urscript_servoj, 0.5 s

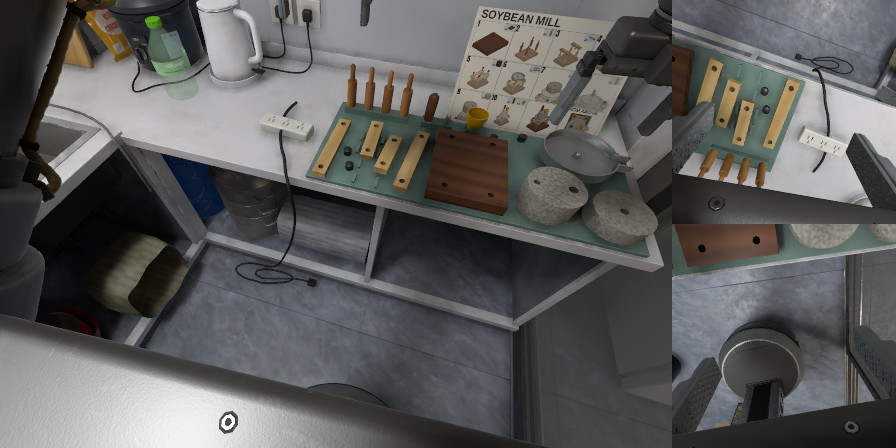R joints 132 25 -129 86 -74 38 144, 567 -280 1102, 0 0 -100, 0 -100 0, 110. L joints 131 -8 -146 46 -83 70 126, 617 139 1188, 0 0 -100, 0 100 0, 110. Torso joints 692. Base. Head 12 55. Camera 120 15 1377, 56 12 -82, 21 -98 0
servoj([2.3033, 0.4304, -2.2466, 1.5088, -1.2997, 0.6714, 2.5136]) # right
rq_move(0) # right
servoj([2.2879, -0.1460, -2.5495, 0.8061, -1.4560, 1.2202, 2.2018]) # left
rq_move(0) # left
set_torso([0.692])
set_base([0.000, 0.000, 0.0000])
set_head([0.2108, 0.9600])

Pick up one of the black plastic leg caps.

servoj([2.3110, 0.4381, -2.2406, 1.5263, -1.3013, 0.6671, 2.5239]) # right
servoj([2.2949, -0.1324, -2.5100, 0.8205, -1.4806, 1.1868, 2.1994]) # left
set_base([0.103, 0.000, -0.0016])
